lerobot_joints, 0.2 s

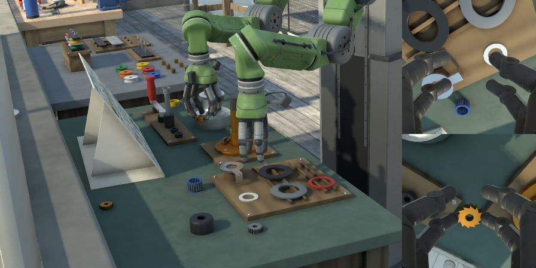R joints -10 -23 54 72 132 131 36, 439 -134 84, -1 0 -100, -28 96 0, 26, tips 18 -21 147, 18 21 146, -18 22 147, -18 -21 147. L joints 6 32 -4 79 128 137 -19, 586 250 108, -1 0 -100, 77 64 -1, 42, tips 18 29 147, 18 -29 147, -18 -29 147, -18 29 147. Torso joints 814. Base. Camera 1537 1339 686, -56 -76 -34, -79 61 -7
{"right_j1.pos": -10.5, "right_j2.pos": -22.8, "right_j3.pos": 54.4, "right_j4.pos": 72.3, "right_j5.pos": 132.3, "right_j6.pos": 131.1, "right_j7.pos": 36.3, "right_grip.pos": 20, "right_thumb_x.pos": 18.4, "right_thumb_y.pos": -20.7, "right_thumb_z.pos": 146.5, "right_index_x.pos": 18.4, "right_index_y.pos": 21.0, "right_index_z.pos": 146.4, "right_middle_x.pos": -18.4, "right_middle_y.pos": 21.7, "right_middle_z.pos": 147.0, "right_ring_x.pos": -18.4, "right_ring_y.pos": -21.3, "right_ring_z.pos": 147.0, "left_j1.pos": 6.3, "left_j2.pos": 31.9, "left_j3.pos": -3.8, "left_j4.pos": 79.5, "left_j5.pos": 128.1, "left_j6.pos": 137.4, "left_j7.pos": -18.6, "left_grip.pos": 34, "left_thumb_x.pos": 18.4, "left_thumb_y.pos": 29.3, "left_thumb_z.pos": 146.6, "left_index_x.pos": 18.4, "left_index_y.pos": -29.1, "left_index_z.pos": 146.5, "left_middle_x.pos": -18.4, "left_middle_y.pos": -29.1, "left_middle_z.pos": 146.5, "left_ring_x.pos": -18.4, "left_ring_y.pos": 29.4, "left_ring_z.pos": 146.5, "t1.pos": 813.7, "forward.pos": 0.0, "left.pos": 0.0, "turn_left.pos": 0.0}

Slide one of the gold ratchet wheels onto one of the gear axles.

{"right_j1.pos": -10.4, "right_j2.pos": -22.6, "right_j3.pos": 54.3, "right_j4.pos": 72.2, "right_j5.pos": 132.4, "right_j6.pos": 131.0, "right_j7.pos": 36.3, "right_grip.pos": 20, "right_thumb_x.pos": 18.4, "right_thumb_y.pos": -20.5, "right_thumb_z.pos": 147.0, "right_index_x.pos": 18.4, "right_index_y.pos": 21.3, "right_index_z.pos": 146.5, "right_middle_x.pos": -18.4, "right_middle_y.pos": 11.8, "right_middle_z.pos": 144.1, "right_ring_x.pos": -18.4, "right_ring_y.pos": -12.7, "right_ring_z.pos": 144.6, "left_j1.pos": 6.2, "left_j2.pos": 32.1, "left_j3.pos": -3.9, "left_j4.pos": 79.2, "left_j5.pos": 128.3, "left_j6.pos": 137.1, "left_j7.pos": -18.3, "left_grip.pos": 34, "left_thumb_x.pos": 18.4, "left_thumb_y.pos": 29.2, "left_thumb_z.pos": 146.8, "left_index_x.pos": 18.4, "left_index_y.pos": -29.5, "left_index_z.pos": 146.6, "left_middle_x.pos": -18.4, "left_middle_y.pos": -29.5, "left_middle_z.pos": 146.6, "left_ring_x.pos": -18.4, "left_ring_y.pos": 29.7, "left_ring_z.pos": 146.6, "t1.pos": 813.8, "forward.pos": -0.8, "left.pos": 0.3, "turn_left.pos": 0.0}
